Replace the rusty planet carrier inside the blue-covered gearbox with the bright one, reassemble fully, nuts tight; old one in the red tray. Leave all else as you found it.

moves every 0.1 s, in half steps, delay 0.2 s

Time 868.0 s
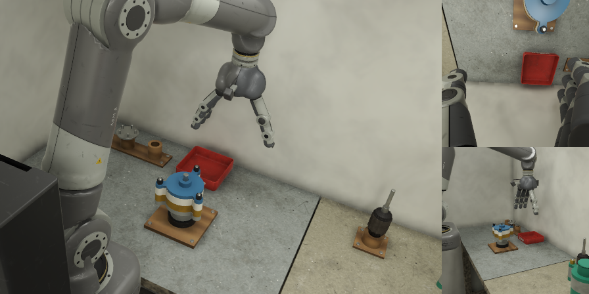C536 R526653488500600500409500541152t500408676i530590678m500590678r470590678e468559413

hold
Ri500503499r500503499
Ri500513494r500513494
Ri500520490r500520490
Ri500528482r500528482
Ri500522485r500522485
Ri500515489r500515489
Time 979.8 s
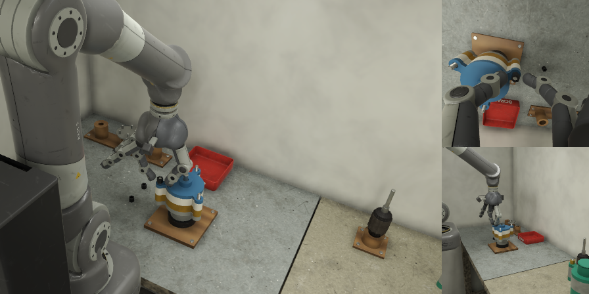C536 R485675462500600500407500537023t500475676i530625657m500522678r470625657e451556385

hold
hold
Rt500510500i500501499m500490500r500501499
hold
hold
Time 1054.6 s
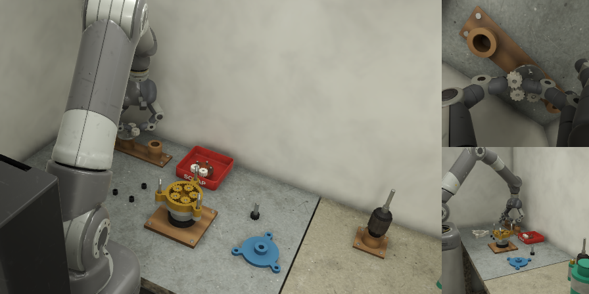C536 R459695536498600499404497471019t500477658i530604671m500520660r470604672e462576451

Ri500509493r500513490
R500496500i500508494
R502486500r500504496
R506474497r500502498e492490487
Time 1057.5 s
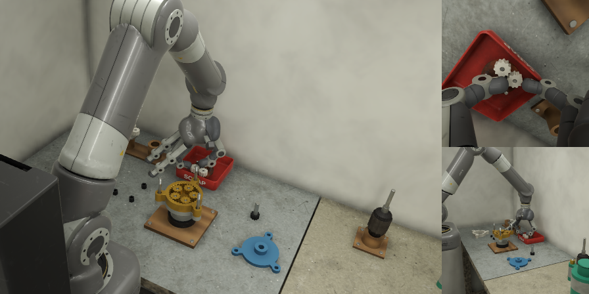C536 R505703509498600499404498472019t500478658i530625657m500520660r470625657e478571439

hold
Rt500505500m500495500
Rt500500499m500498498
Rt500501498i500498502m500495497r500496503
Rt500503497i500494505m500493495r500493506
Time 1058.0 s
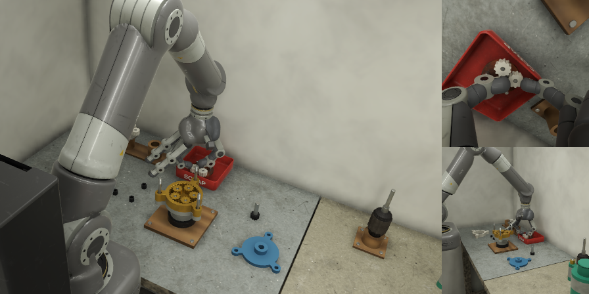C536 R505703509498600499404498472014t500480659i530625657m500518661r470625657e478571438

Rt500504497i500491508r500493506
Rt500505497i500491507m500492496r500492506
Ri500492506m500493497r500492506
Ri500492506r500492506
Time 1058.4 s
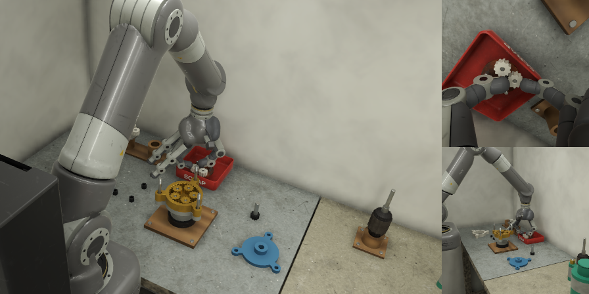C536 R505703509498600499404498472014t500479658i530618663m500517660r470619662e478571438

Ri500492505r500492505
R500492500i500492505r500492505
R500478500i500496503r500492505
R496458501i500494503r500492505
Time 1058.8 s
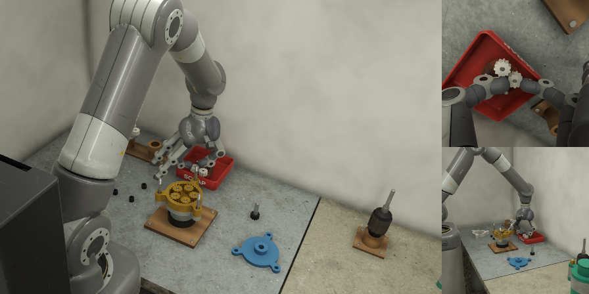C536 R505703509498600499404498472014t500480658i530608670m500517660r470609669e478571438

R485440506500502500500i500496502r500492504
R462440515500506500500i500501499r500494503
R434452530500512500500
R408472541498516500500r500496502
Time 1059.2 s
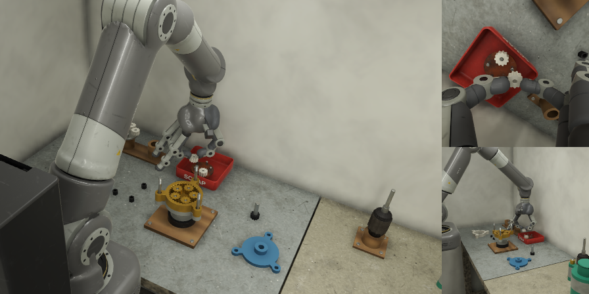C536 R503693510498600500404498473014t500480658i530599676m500517660r470599674e475569435

R391490547498518500500
R385502552500518500500e460508531
R383504552500518502500e459512535
R389502549500518502500
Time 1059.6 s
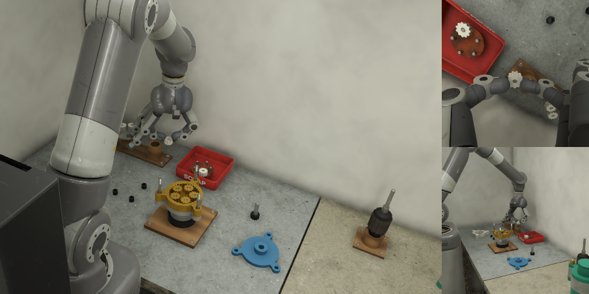C536 R478688521498600500401498487014t500480658i530603674m500517660r470595676e466568438

R402502542500516500500
R426506531502512500500
R455510519502506500500
R481510508
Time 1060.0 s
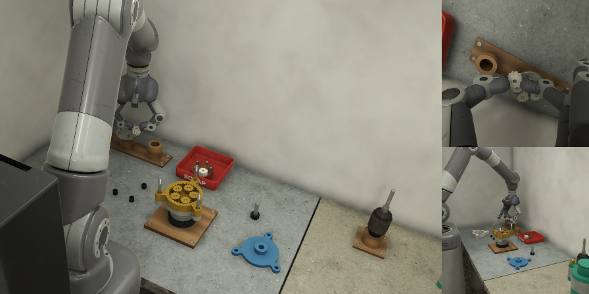C536 R458688529498600499400498498014t500480658i530603674m500517660r470595677e460570443

R494504503500500502500
hold
hold
hold
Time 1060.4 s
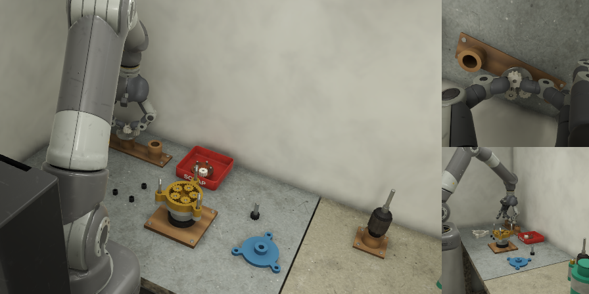C536 R454690531498600500400498500014t500480658i530603674m500517660r470595677e458572446

R502508498
R502518498
R500524498
R500522498
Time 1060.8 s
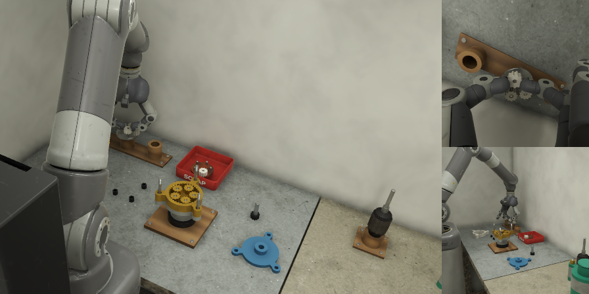C536 R454691531498600500400498500014t500480658i530603674m500517660r470595677e458572446

R500512498
R500504500
hold
hold
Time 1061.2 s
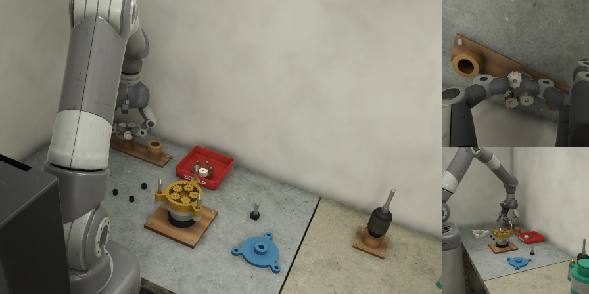C536 R454695531498600500400498500014t500480658i530603674m500517660r470595677e458573447

Rt500504498i500504497m500494497
Rt500501499i500502499m500498499
Rt500499500i500501500m500501500
Rt500498500m500502500
Rt500498500
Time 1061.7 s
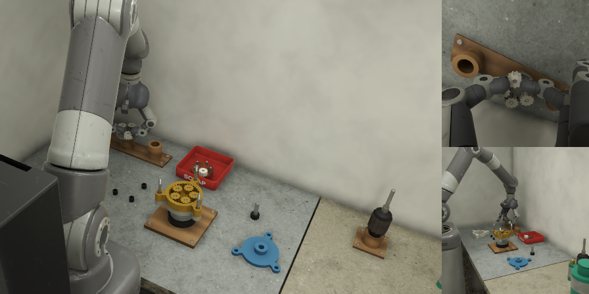C536 R454695531498600500400498500014t500480658i530602674m500517660r470595677e458573448

Ri500508495m500502500r500511494
Ri500513491r500517491
Ri500511492m500501500r500519489
Ri500514489r500516489
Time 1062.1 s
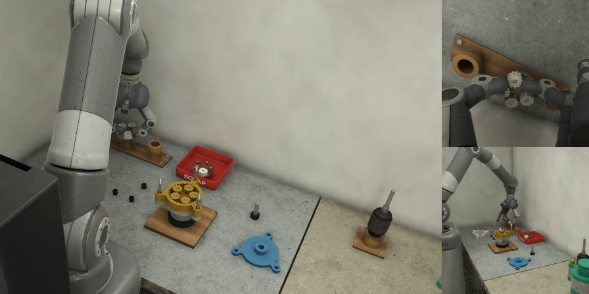C536 R454695531498600500400498500018t500478658i530606671m500519660r470599674e458573448

Rr500512491
Ri500511491r500510491
R500498500r500507494
R502486498i500503497
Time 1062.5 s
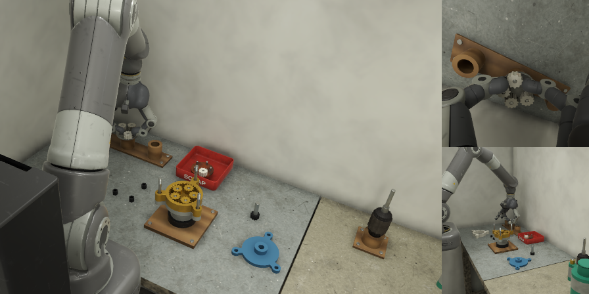C536 R454695531498600500400498500019t500478658i530620661m500520660r470619662e458573448

R506474497i500503497
R526464489i500504497r500501499
R547462480500502500500i500505496
R575476467i500503497
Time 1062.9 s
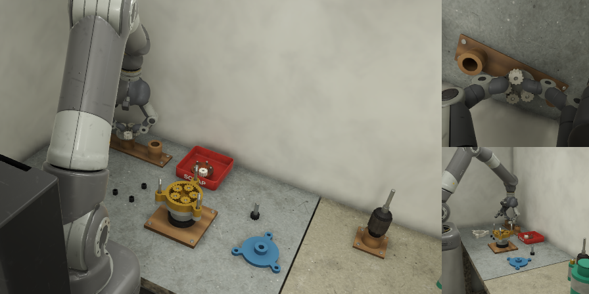C536 R455691530498600500400498500019t500478658i530621660m500520660r470624657e458572446

R596492458
R607500453
R609500453i500503497
R607500451
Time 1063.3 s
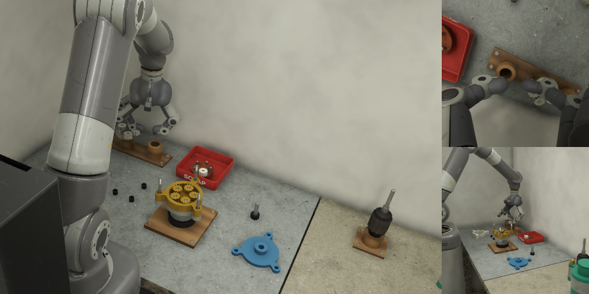C536 R473687523498600500400498501019t500478658i530622659m500520660r470624657e463568439

R607502451500502500500
R602508454
R596518460
R572542469
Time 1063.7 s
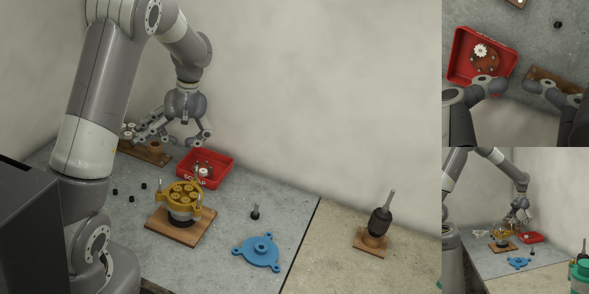C536 R497687512497600500400497502019t500478658i530622659m500520660r470624657e470566433

R547558478
R522552489
R506536497e502510518
R500518500e495504511
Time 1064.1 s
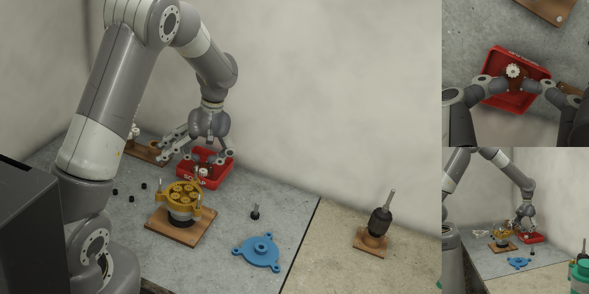C536 R511697506497600500400497502019t500478658i530623659m500520660r470624657e477569434

Re498502504
hold
hold
R500504500
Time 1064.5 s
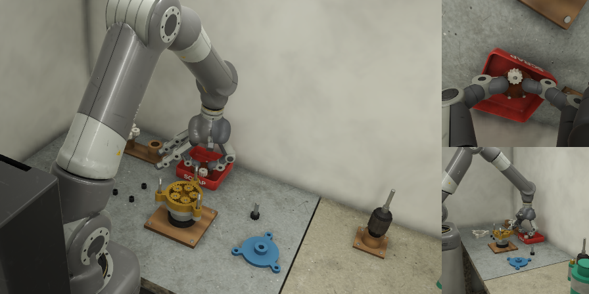C536 R511700506497600500400497502019t500478658i530623659m500520660r470624657e477570437

R498510500
R498514500
R500512500
R500506500
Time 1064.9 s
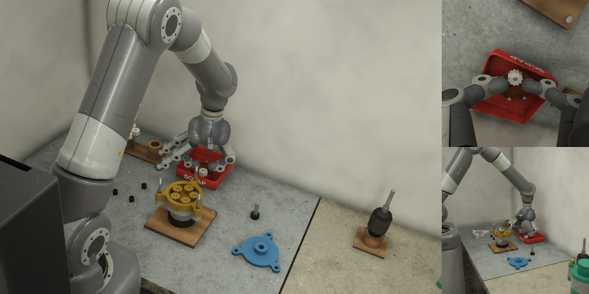C536 R511702506497600500400497502019t500478658i530623659m500520660r470624657e477570437

R500502500
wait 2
Rt500504500i500502498m500496500
Rt500505500m500495500
Rm500495500
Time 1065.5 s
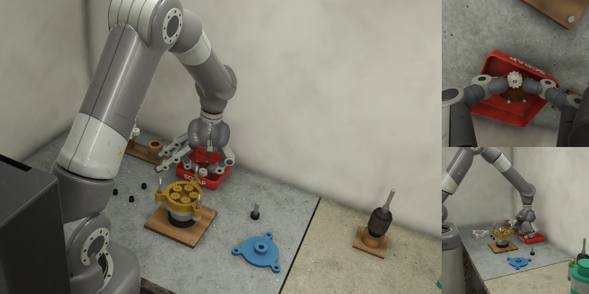C536 R511703506497600500400497502019t500478658i530623659m500520660r470624657e478571438

Rt500500499m500498499
Rt500502498i500501499m500495497r500497503
Rt500503497i500497502m500492495r500494505
Rt500505497i500493505r500493506
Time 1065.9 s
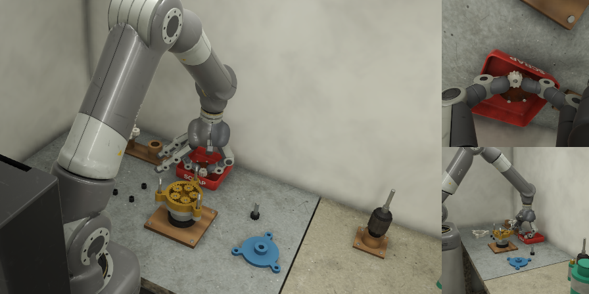C536 R511703506497600500400497502015t500480659i530622660m500518661r470624657e478571438

Ri500492506m500492496r500492506
Ri500495504r500492506
Ri500498501r500492506
Rr500492505
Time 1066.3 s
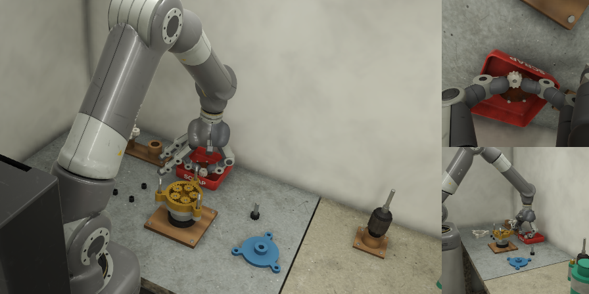C536 R511703506497600500400497502015t500479658i530611668m500518660r470618662e478571438

R500496500r500492505
R500484500i500502499r500492505
R498470502r500492505
R487456504500498500500r500492505
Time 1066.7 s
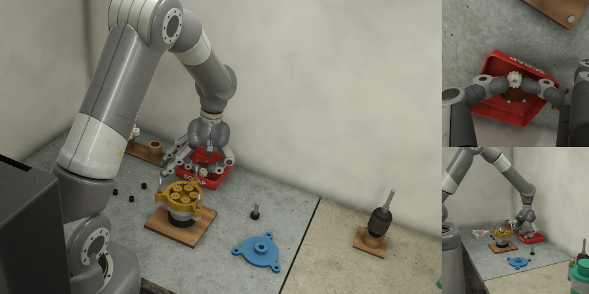C536 R511703506497600500400497502015t500479658i530604673m500518660r470608669e478571438

R472450513500494500500r500492504
R440460527500486500500
R412478541498480500500
R393488549498476500500r500498501
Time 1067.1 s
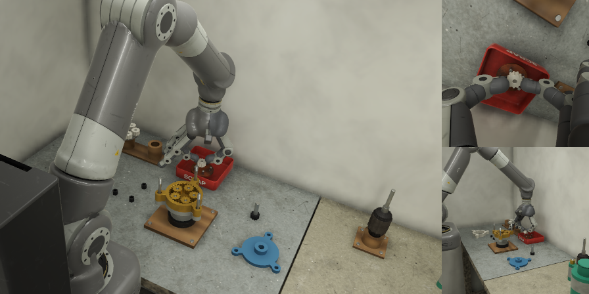C536 R506693508498600501400498498015t500479658i530607671m500518660r470598675e473568434

R387490550500472500500
R385490550500472500500
R385490552500472500500
R382490554500472502500
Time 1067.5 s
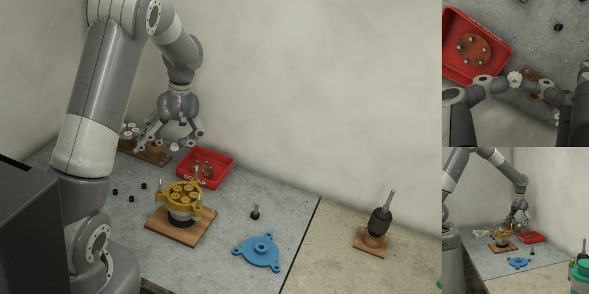C536 R486690517498600499402498481015t500479658i530607671m500518660r470595676e468568436

R387490550502474502500
R400490544502476500500
R419496536500480500500
R449506524500488502500
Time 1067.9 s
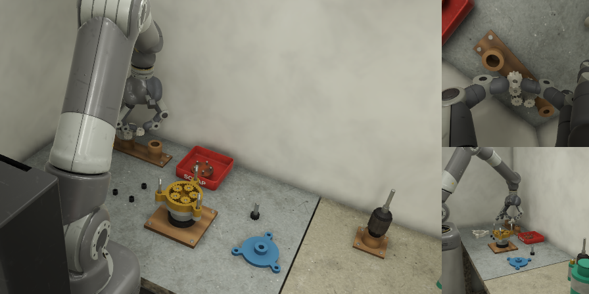C536 R460688528498600499408498461015t500479658i530607671m500518660r470595676e462570443

R476518511502494502500
R494512503
R498504500
hold
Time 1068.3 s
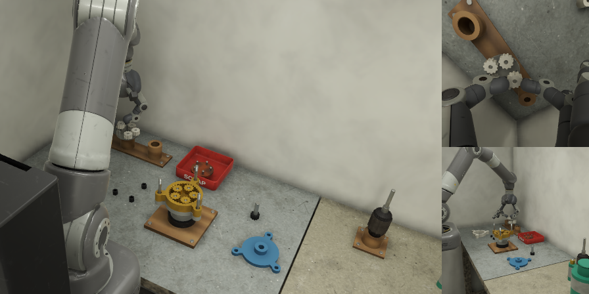C536 R448689534498600499412498452015t500479658i530607671m500518660r470595676e459574448

hold
R502510498
R502520496
R502524496
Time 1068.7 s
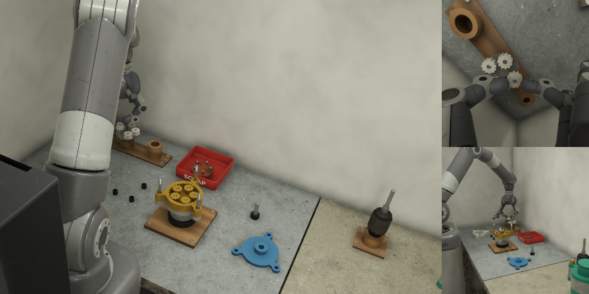C536 R448690534498600499412498452015t500479658i530607671m500518660r470595676e459574448

R500522498
R500512500
R500504500
hold
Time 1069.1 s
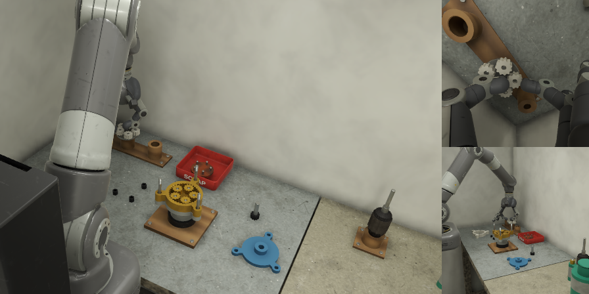C536 R448694533498600499412497452015t500479658i530607671m500518660r470595676e460575450

hold
Rt500503498m500496498
Rt500500501m500499500
Rt500498500m500502500
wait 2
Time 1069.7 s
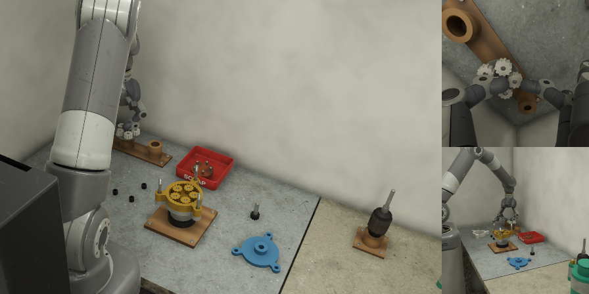C536 R448695533498600499412498452015t500479658i530607671m500518660r470595676e460575450

Ri500504497r500507497
R500490500m500501500
R500474500r500506497
R500462500i500507495r500512493
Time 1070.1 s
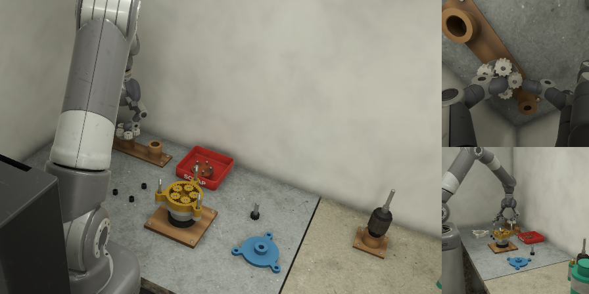C536 R448695533498600499412497452019t500477658i530608671m500520660r470598675e460575450

R500458500t500501500i500513490r500514491e490488485
R500468500r500515490
R500486500i500509493r500512491
R502498500r500510492
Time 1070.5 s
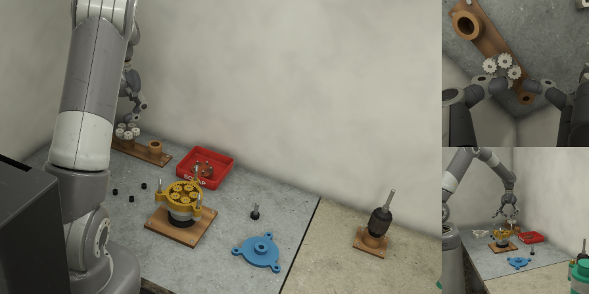C536 R448687533497600499412498452019t500477658i530613667m500520660r470611668e459573447

Ri500505496r500507494
Ri500505496r500505496
Rt500497503m500503503
Rt500483514i500503497m500517513
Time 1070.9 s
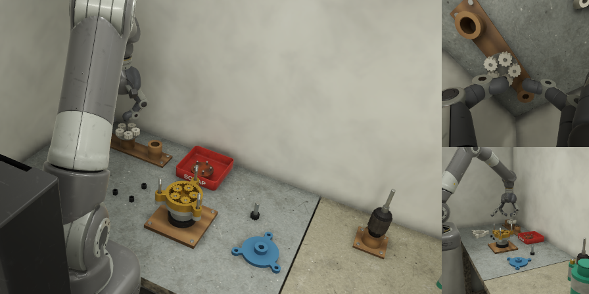C536 R448686533498600499412498452019t500478658i530619662m500520660r470623658e458572446

Rt500460521i500503497m500543520
Rt500443517i500504497m500558515
Rt500448507m500552505
Rt500462498m500533498
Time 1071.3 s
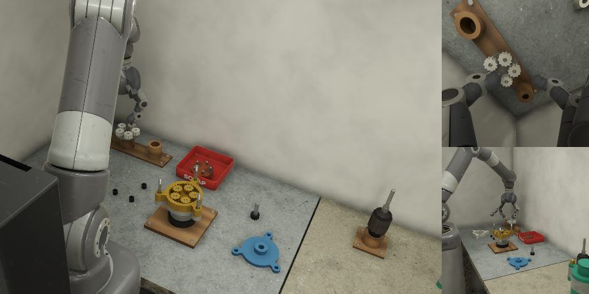C536 R448686533498600499412498452067t500456675i530620661m500547678r470625657e458572446

Rt500479496
hold
hold
Rt500507500m500492500
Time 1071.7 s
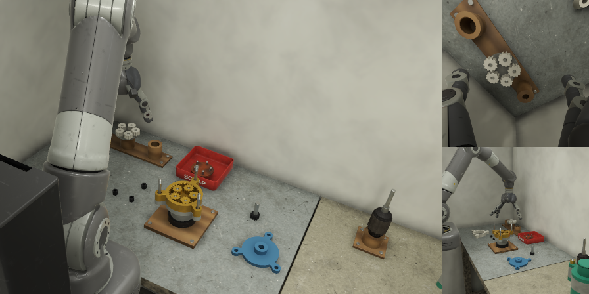C536 R448686533498600499412498452152t500410677i530624657m500590678r470625657e458572446

R502500502500502500500t500511500m500488500
R504500502500504500500t500510499m500489499
R503500504498506500500t500509499m500490499
R503498504500506500500t500508499m500489499
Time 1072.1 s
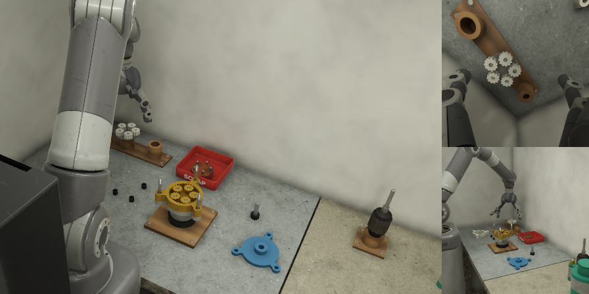C536 R448686533498600499412498453141t500416677i530624657m500581679r470625657e458572446

R505500507500508500500t500507500m500488500
R507500507500510502500t500507499m500488500
R509500509500512502500t500507499m500487500
R509500509500514502500t500507499m500487500
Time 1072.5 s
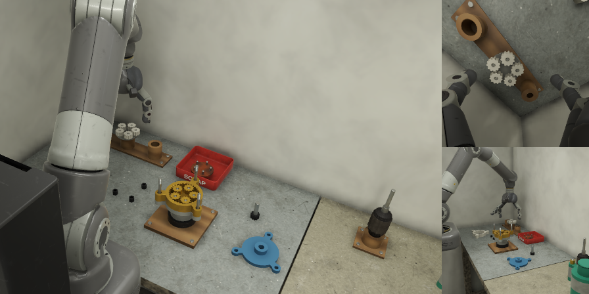C536 R449686535497600499409497458119t500425676i530624657m500568678r470625657e458573447

R509500509500514502500t500508500m500487500
R511500511500514500500t500508500m500487500
R509500509500512500500t500509500m500488500
R505500507500510502500t500510500m500488500
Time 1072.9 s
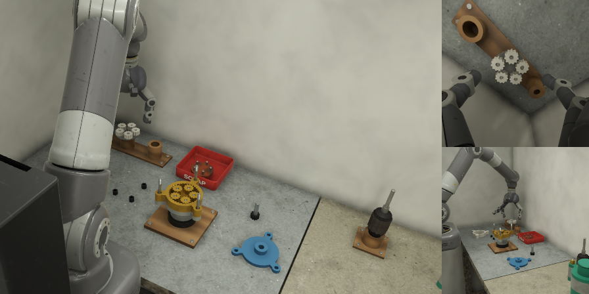C536 R451686537496600499406496468097t500433676i530624657m500553678r470625657e459574449

R505500507500510502500t500510500m500488500
R505502507500508500500t500510500m500488500
R503504504500506500500t500510500m500495500
R504506502t500512500m500495500
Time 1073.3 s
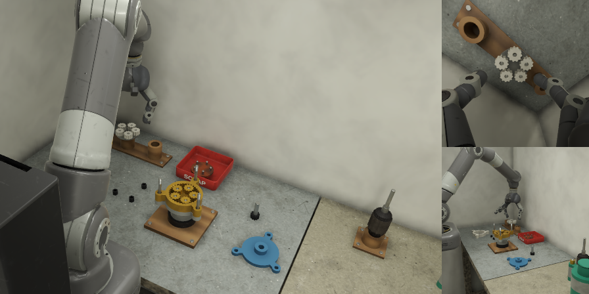C536 R452686539495600499403495475072t500443676i530624657m500539678r470625657e460575450

R504506501t500512500
Rt500512500
Rt500512500
Rt500508499i500498502m500486497r500499501
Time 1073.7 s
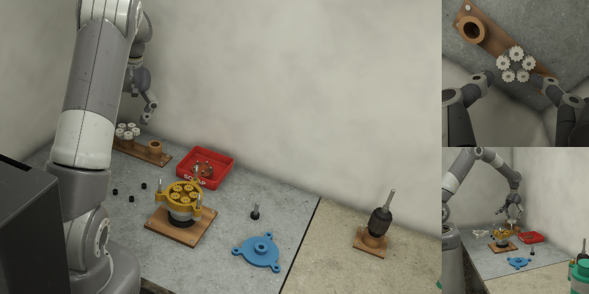C536 R453687539495600499403495477054t500455676i530624657m500533678r470625657e460576451

R500502500t500502500i500501500m500500501r500500499
Rt500506499i500499501m500492498r500499500
Rt500502500i500501499m500507501r500501499
Rr500505496
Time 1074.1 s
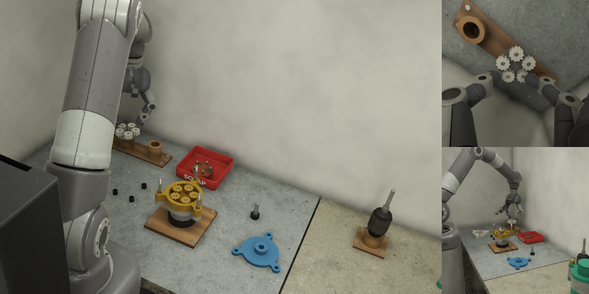C536 R453687539495600499403495477040t500463675i530625657m500527677r470623658e460576451

R498510500500498500500r500505496
R498520500500496500500i500503497
R500526500500496500500
R500522498
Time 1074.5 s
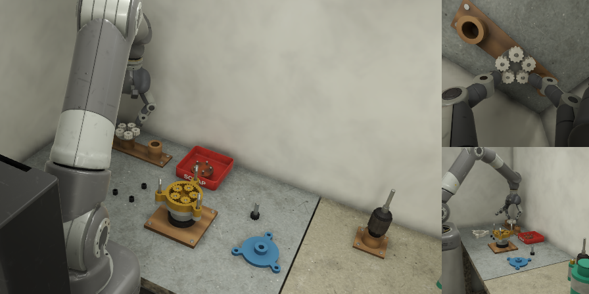C536 R453689539495600499403495476043t500466675i530622659m500532678r470625657e460576451

R500514498
hold
Rt500500501
hold
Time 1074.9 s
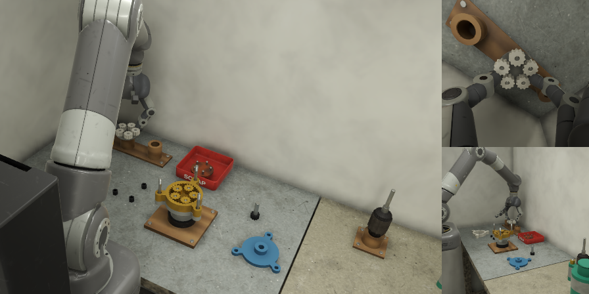C536 R453693539495600499403495475045t500465675i530622659m500534678r470623658e460577453

Rt500501501m500498501
Rt500504499i500502498m500495499r500501499
Rt500515495i500499500m500477493r500498501
Rt500528489i500497503m500458482r500495504
